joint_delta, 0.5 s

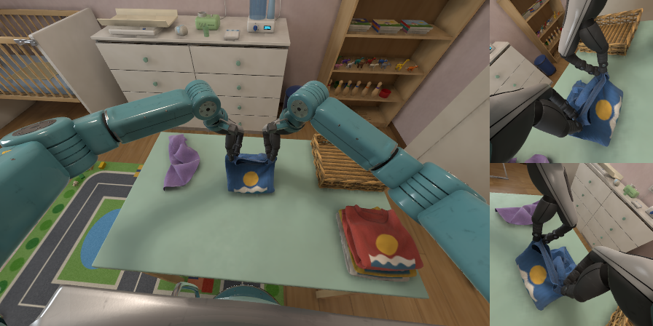R joints 64 17 -58 83 53 -83 29, 522 -40 926, -32 0 -95, 85 44 -28, 0, tips 13 36 125, 17 50 125, 3 51 125. L joints 76 27 -78 87 67 -70 35, 519 76 918, -32 0 -95, -85 43 29, 0, tips 15 -36 125, 21 -49 125, 4 -51 124. Torso joints 329. Base. Camera 135 7 1378, 61 5 -79, 9 -100 0

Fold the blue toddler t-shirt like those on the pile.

R525430502293522553396500t504522491i502487494m501493496 L493426508314544520383500t502476491i498515493m500504498 B500500500
